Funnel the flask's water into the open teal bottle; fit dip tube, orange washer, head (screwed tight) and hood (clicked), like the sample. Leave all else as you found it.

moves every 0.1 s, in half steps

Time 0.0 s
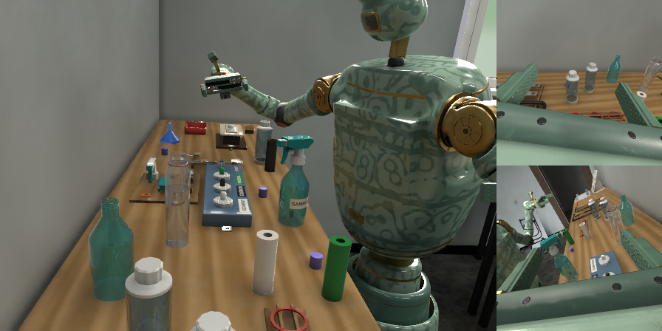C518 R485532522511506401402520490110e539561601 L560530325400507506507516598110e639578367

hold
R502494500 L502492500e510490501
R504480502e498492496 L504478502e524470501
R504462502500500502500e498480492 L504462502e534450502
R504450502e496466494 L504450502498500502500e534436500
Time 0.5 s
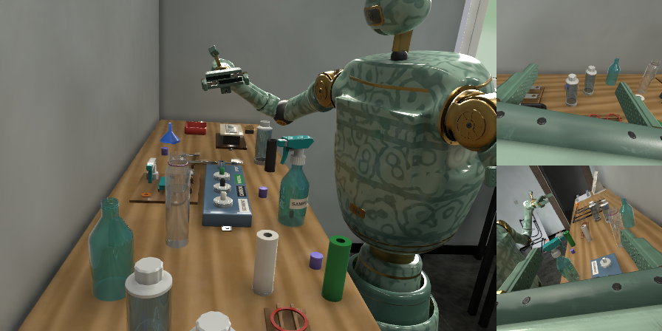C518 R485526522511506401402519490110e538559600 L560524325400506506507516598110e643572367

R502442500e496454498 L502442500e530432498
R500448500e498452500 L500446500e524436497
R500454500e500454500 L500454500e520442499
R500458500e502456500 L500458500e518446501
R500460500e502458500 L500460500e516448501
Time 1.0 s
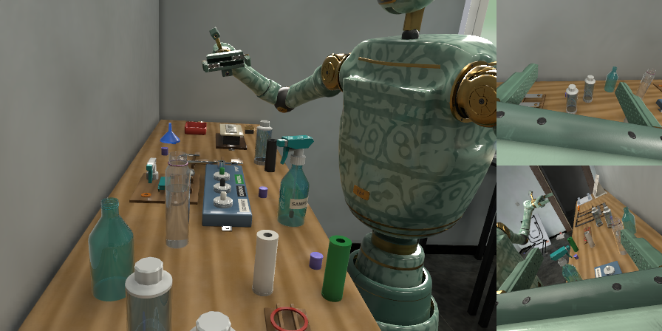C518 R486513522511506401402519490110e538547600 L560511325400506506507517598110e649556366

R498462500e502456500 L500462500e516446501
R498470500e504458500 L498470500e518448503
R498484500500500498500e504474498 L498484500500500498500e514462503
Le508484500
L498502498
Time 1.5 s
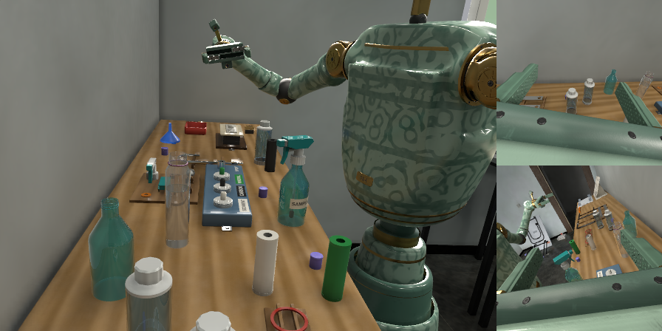C518 R485509522511506401403520490110e539539600 L560507325400507506507516598110e653545367

hold
hold
R479482527504506500500
R455470554508514498500
R444468573516526495500
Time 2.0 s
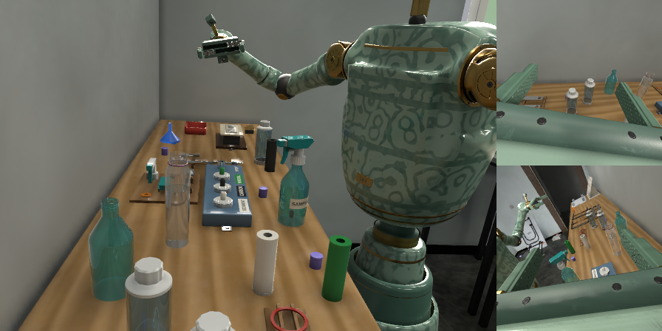C518 R479505529505510401402521497110e538535601 L560507325400507506507516598110e653545366

R448478581522538493500
R451488586528546494500
R455498592528552492500
R461506596528556492500
R467514598528556494500
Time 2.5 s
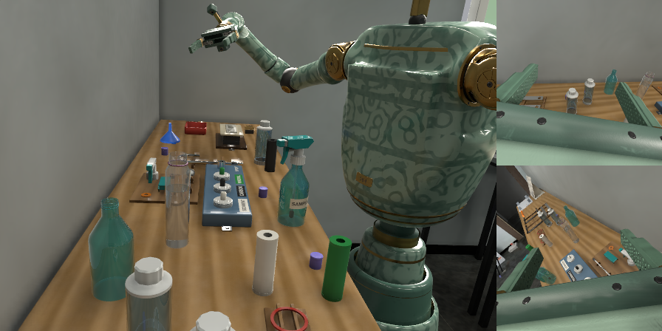C518 R468503552465534412413523544110e543529606 L560507325400507506507516598110e653545366

R475522601526558493500
R481530601524558495500
R489536600524558495500
R497542598524560497500
R505548594522560499500
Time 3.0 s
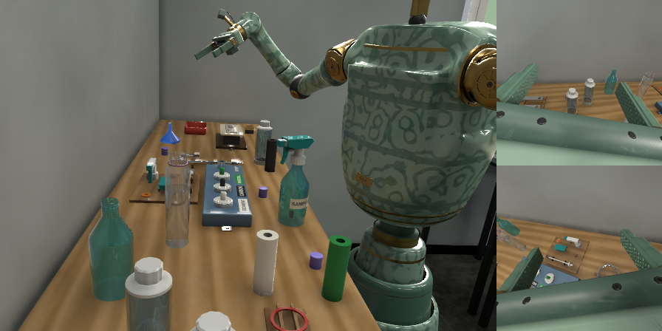C518 R464512578430550449448513585110e553535608 L560507325400507506507516598110e653545366

R511552589520558499500
R520558581518554501500
R528560570516546501500
R535562556512532501500
R536558542508518500500
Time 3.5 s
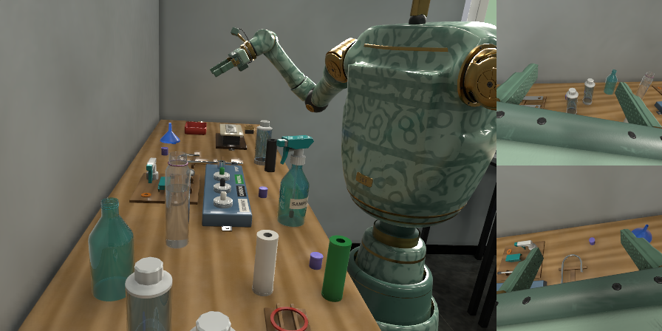C518 R471528596417554487485500599110e568546605 L560507325400507506507516598110e653545366

R523538523504508500500
hold
hold
hold
hold
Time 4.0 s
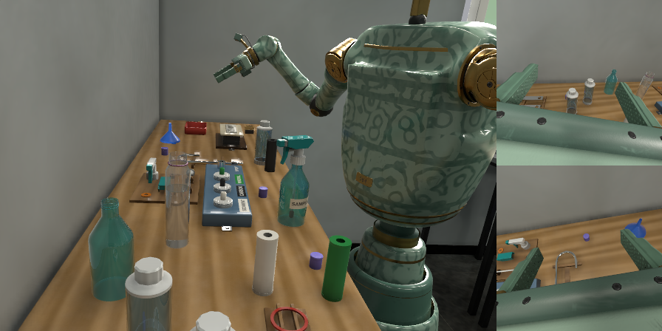C518 R472531598417554489487499599110e573549603 L560507325400507506507516598110e653545366

B498494501
B494484502
B490473503
R502502508498500500500 L501494510500500500500 B488465503
R502502506 B487462503
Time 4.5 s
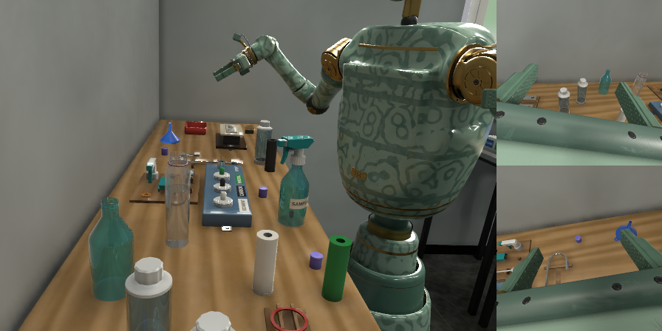C518 R471531609417554488486500599110e571549613 L560506338400507506507516598110e653545377

B488464504
B490471504
B493480502
hold
hold
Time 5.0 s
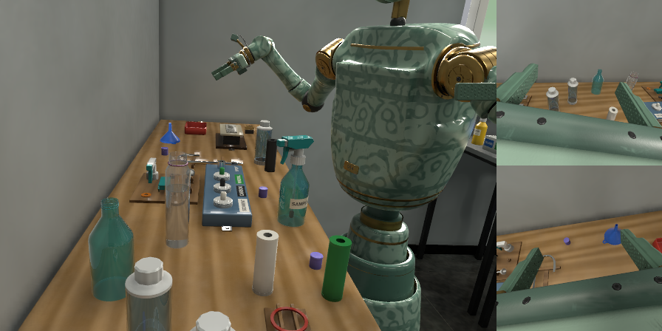C518 R469532620417554488485500599110e569549627 L560506349400507505506516599110e653545391

L500502494
hold
L500496504
hold
hold
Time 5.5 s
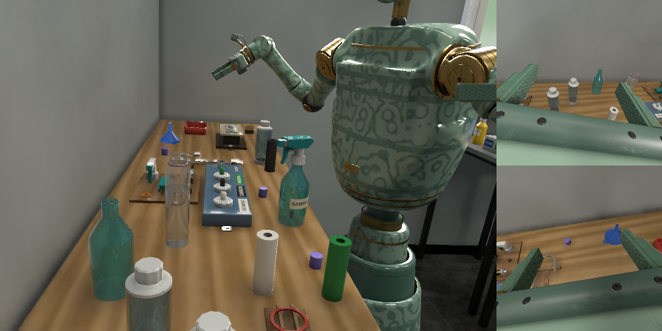C518 R469531619417554488485500599110e569549626 L560506348400507505506516599110e653545391

hold
R534504508501504484500 L469514512500500498460
R569508516502508468500 L434530527502498494460
R589510519504510456500 L412542535505498486464
R591512519504510454500 L408546539505498482500
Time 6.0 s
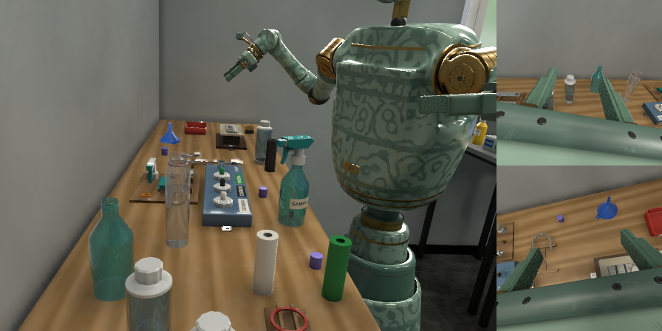C518 R483533622431572493491501600110e575542630 L547513354401513504506514599060e650545390

R585510517504510456500 L402548541505496480500
R575508516504508464500 L397550545505494478500
R548504511503506476500 L393552546505494476500e458450460
L397552545505496478500e440460463
R502500500 L398552541505494480500e419484472
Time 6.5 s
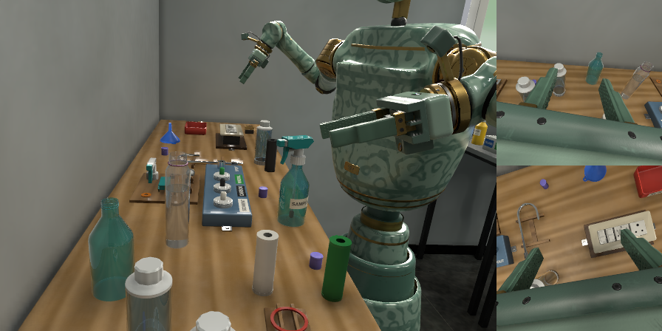C518 R495535625447585498496500600110e581531634 L520527365405532501504508600060e641535381

L396554540507494480500e401510485
L395552544507494480500e384526498
L395552544505494478500e377528507
L398552543505494478500
L396554542505494478500
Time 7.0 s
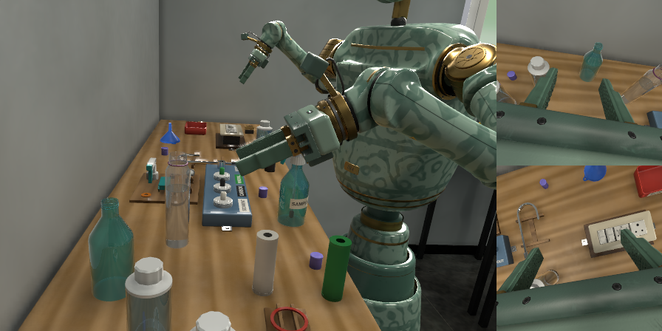C518 R495535625448585498496500600110e581531634 L493540376413549499501503600060e612539380

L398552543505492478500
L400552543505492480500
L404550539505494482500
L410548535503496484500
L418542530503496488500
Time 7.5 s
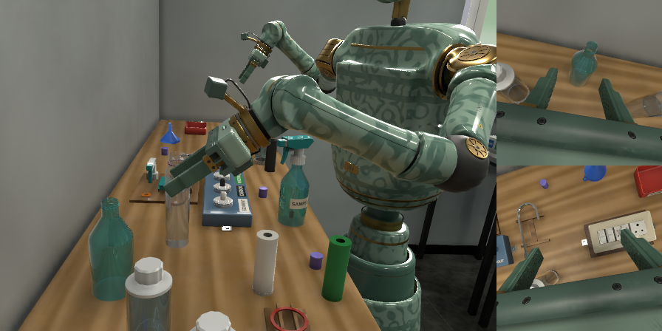C518 R495535625448585498496500600110e581531634 L468553386422562497496500600060e584539390

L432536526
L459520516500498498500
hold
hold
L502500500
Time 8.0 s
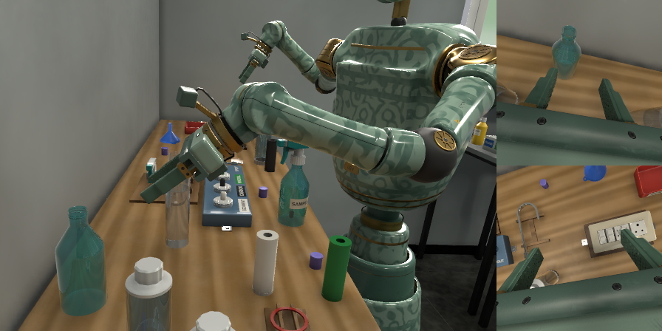C518 R495534625447585498496500600110e581531634 L461557388423563496495500600060e574538396

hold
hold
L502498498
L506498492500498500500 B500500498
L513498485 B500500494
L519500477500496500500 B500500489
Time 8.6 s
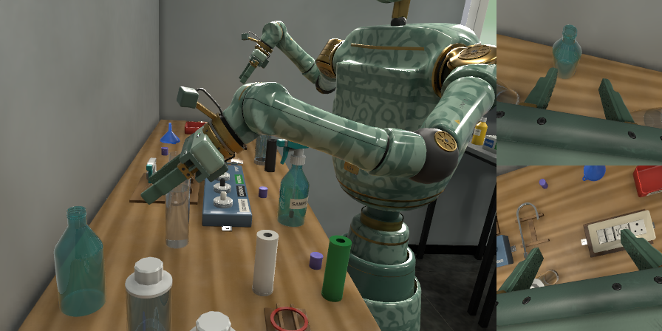C518 R496535625447585498497500600110e582531635 L461557388423563496495500600060e575538396

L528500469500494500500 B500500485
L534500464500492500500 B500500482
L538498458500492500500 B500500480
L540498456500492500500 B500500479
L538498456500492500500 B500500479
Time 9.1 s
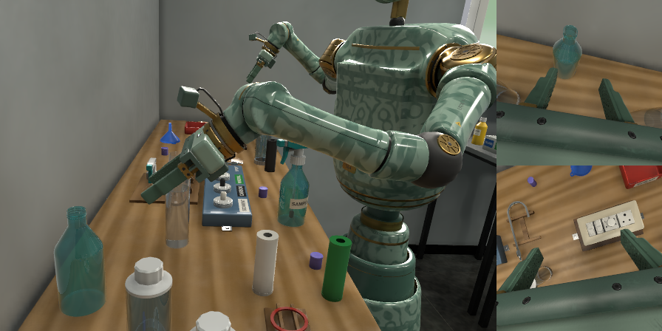C518 R503535633447585502503500600110e590531636 L462557388423563496495500600060e575539393

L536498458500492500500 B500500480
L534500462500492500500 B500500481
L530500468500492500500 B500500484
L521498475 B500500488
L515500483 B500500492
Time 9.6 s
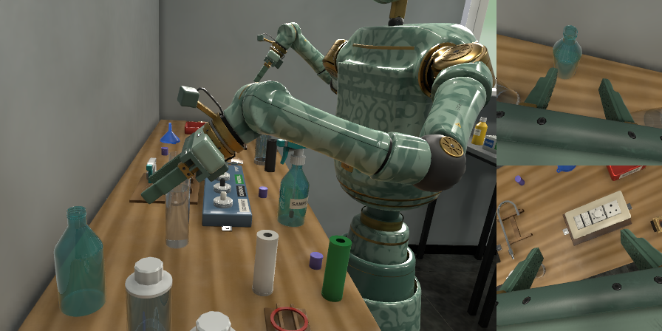C518 R511535639448585505509500600110e598531637 L462557388423563496495500600060e575539390

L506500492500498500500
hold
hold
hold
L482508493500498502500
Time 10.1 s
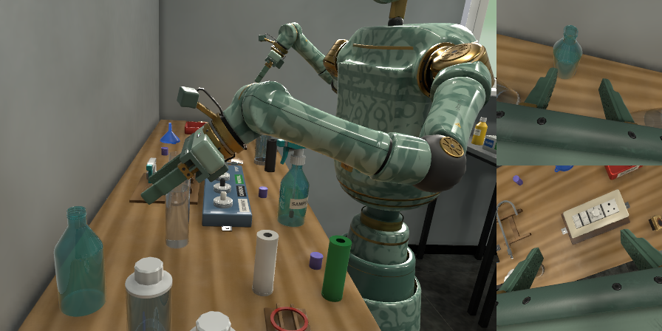C518 R512535640448585505510500600110e599531637 L461557388423563496494500600060e575539390

L465516484
L451522479500494506500
L447524479497492510500
L445524479497490514500
L443524479497488516500
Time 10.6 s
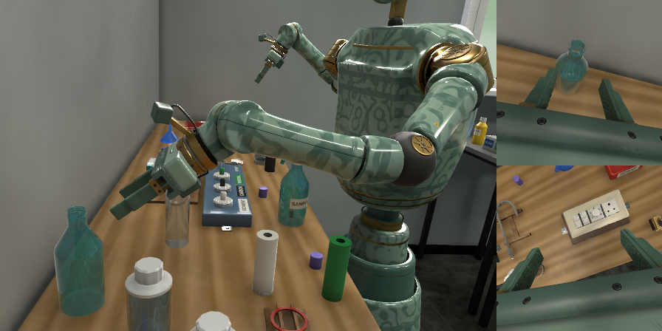C518 R512535640448585505510500600110e599531637 L449562383419558491489500599060e565540397

L443526481499490514500
L447524485500492508500
L452522489500496504500
L460518496
L476512499
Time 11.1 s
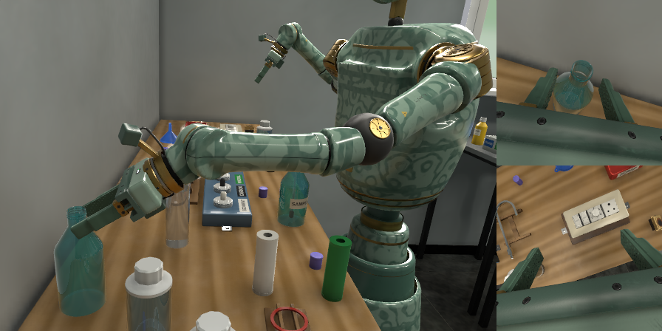C518 R512535640448585505510500600110e599531637 L436568379416552487484500599060e551534410

hold
hold
hold
hold
L502500500500500500460
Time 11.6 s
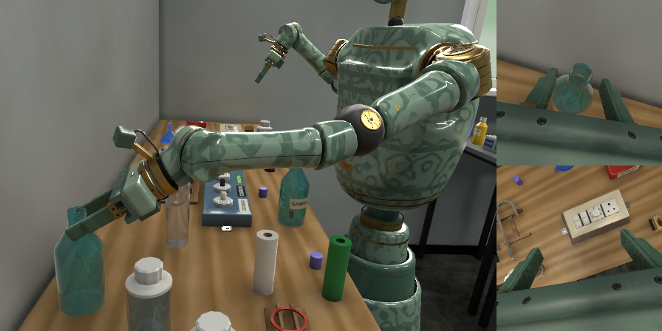C518 R512535640448585505510500600110e599531637 L435568379416552486484500599060e549532412

hold
hold
L502506500
hold
hold
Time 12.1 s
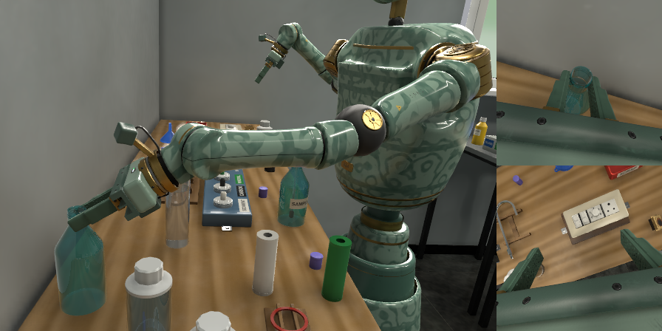C518 R512535640448585505510500600110e599531637 L435567379415551486484500599027e549533411

hold
L500490500
L498466504
L483430523
L473410549
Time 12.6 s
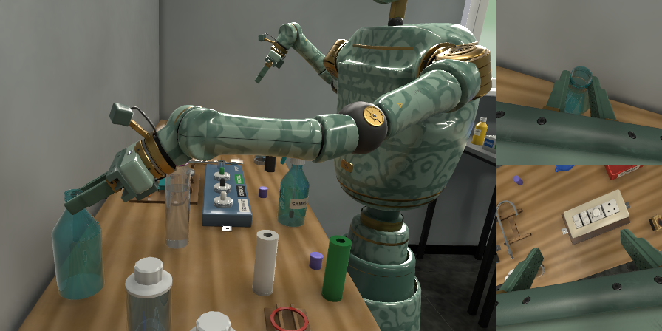C518 R512534640448585506510500600110e598531637 L433558382416552486484500599027e549531410

L472406575e490464497
L479416593e497466490
L494438606500508500500e503480486
L506452616500518500500
L515468625500528498500
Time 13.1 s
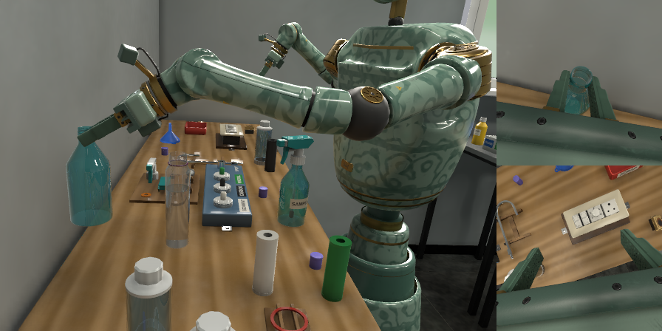C518 R512535640448585505510500600110e599531637 L431541409415552492491500600027e548525408

L523484629500534498500
L531502626500534498500
L539512622502534500500
L548526619502534500500
L552538615502534502500
